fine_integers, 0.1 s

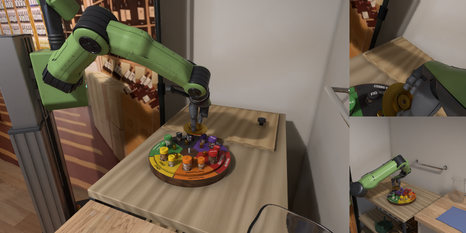R 507 -373 110, -2 8 -100, 59 81 5, 41, tips 15 19 124, 24 75 125, 6 74 125, -10 43 55. Base. Camera 221 -1041 444, 27 88 -38, 95 -30 -2
50659,-37324,11041,-9541,-29426,-1120,4103,1506,1854,12425,2432,7489,12525,632,7426,12526,-998,4317,5534,0,0,0

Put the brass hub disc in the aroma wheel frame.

50712,-37255,11138,-9524,-29424,-1115,2612,1815,5347,11331,2190,5538,12031,596,5739,11989,-996,4320,5526,2,0,-703
